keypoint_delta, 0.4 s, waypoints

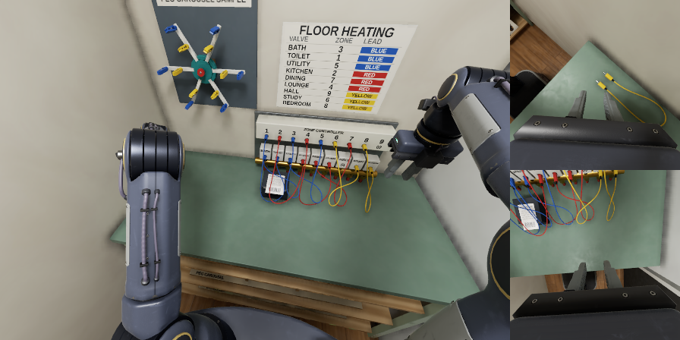R 363 345 353, 2 99 15, 98 0 -18, 32. L -401 548 487, -36 92 -19, -45 1 89, 32. Base. Camera 709, 0 69 73, 100 0 0

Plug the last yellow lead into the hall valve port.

R500500501500499499500499499 L454555551506494430549495470 B500500500
